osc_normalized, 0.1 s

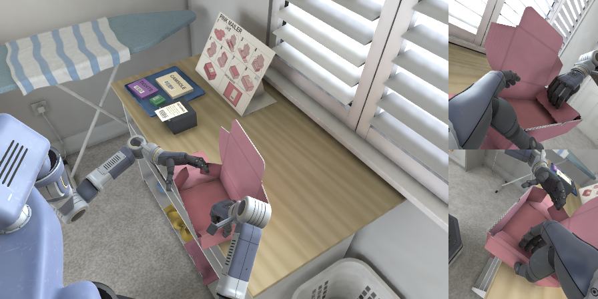R 470 -25 822, -9 -1 -100, 2 100 -1, 28, tips 13 26 124, 21 70 125, 4 70 124, -12 71 121, -28 71 109. L 469 186 840, -7 -95 -29, -94 16 -30, 96, tips 15 24 116, 21 -116 118, 4 -116 120, -12 -117 116, -28 -113 96. Base. Camera 181 -528 1773, 36 59 -72, 85 -52 -1

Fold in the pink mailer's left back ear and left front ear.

[0.000, 0.000, 0.000, 0.000, 0.000, 0.000, 0.72, 0.000, 0.000, 0.000, 0.000, 0.000, 0.000, 0.000, 0.000, 0.000, 0.000, 0.000, 0.000, 0.000, 0.000, 0.000, 0.006, -0.001, 0.009, -0.002, -0.015, -0.014, -1.00, 0.000, -0.009, 0.004, 0.000, 0.000, 0.000, 0.000, 0.000, 0.000, 0.000, -0.006, -0.003, 0.000, 0.000, 0.000, 0.000, 0.000, 0.000]
